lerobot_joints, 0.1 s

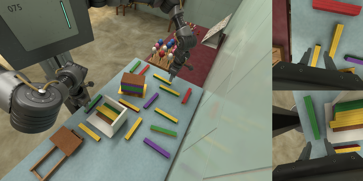R joints 77 -11 -125 122 -69 -28 -65, 242 -32 72, 0 0 -100, 96 29 0, 42. L joints 83 63 -122 83 -52 1 -58, 446 548 71, 0 0 -100, 17 -99 0, 42. Torso joints 914. Base. Camera 708 -108 741, -41 45 -79, 69 72 5
{"right_j1.pos": 76.5, "right_j2.pos": -11.3, "right_j3.pos": -124.7, "right_j4.pos": 121.7, "right_j5.pos": -69.0, "right_j6.pos": -27.8, "right_j7.pos": -65.2, "right_grip.pos": 39, "left_j1.pos": 83.4, "left_j2.pos": 62.5, "left_j3.pos": -122.3, "left_j4.pos": 83.4, "left_j5.pos": -51.8, "left_j6.pos": 0.9, "left_j7.pos": -58.2, "left_grip.pos": 38, "t1.pos": 914.5, "forward.pos": 0.0, "left.pos": 0.0, "turn_left.pos": 0.0}

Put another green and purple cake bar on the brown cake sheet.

{"right_j1.pos": 75.7, "right_j2.pos": -11.0, "right_j3.pos": -125.2, "right_j4.pos": 120.7, "right_j5.pos": -68.6, "right_j6.pos": -28.3, "right_j7.pos": -66.4, "right_grip.pos": 39, "left_j1.pos": 83.4, "left_j2.pos": 62.5, "left_j3.pos": -122.3, "left_j4.pos": 83.4, "left_j5.pos": -51.9, "left_j6.pos": 0.9, "left_j7.pos": -58.2, "left_grip.pos": 38, "t1.pos": 914.3, "forward.pos": 0.0, "left.pos": 0.0, "turn_left.pos": 0.0}
